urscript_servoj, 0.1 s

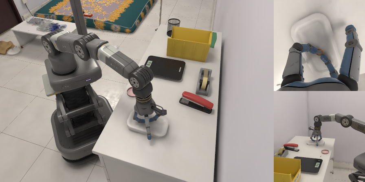R joints -24 67 33 0 72 136, 543 231 25, 13 6 -99, -37 -92 -10, 16, tips 0 -16 111, 83 0 118, 0 14 112, -83 0 117. Torso joints 38. Camera 953 -4 683, -64 30 -71, 44 90 -2
servoj([-0.4151, 1.1617, 0.5824, 0.0022, 1.2522, 2.3743])
rq_move(223)
set_thumb([0.000, -0.016, 0.111])
set_index([0.083, 0.000, 0.118])
set_middle([0.000, 0.014, 0.112])
set_ring([-0.083, 0.000, 0.117])
set_torso([0.038])

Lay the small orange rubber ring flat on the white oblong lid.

servoj([-0.4151, 1.1594, 0.5901, 0.0021, 1.2458, 2.3752])
rq_move(226)
set_middle([0.000, 0.014, 0.111])
set_ring([-0.083, 0.000, 0.118])
